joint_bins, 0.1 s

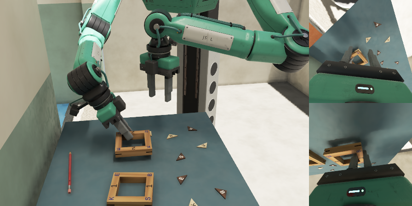R joints 50 -12 -57 44 -115 85 89, 566 182 37, -36 35 -86, -72 -70 1, 17. L joints 34 44 -50 120 54 -103 57, 463 222 135, 1 1 -100, 1 100 1, 50. Torso joints 770. Camera 1088 721 492, -69 -58 -43, -63 78 -3

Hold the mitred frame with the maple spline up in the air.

128 127 128 124 128 126 125 0 128 128 128 128 128 128 128 115 128
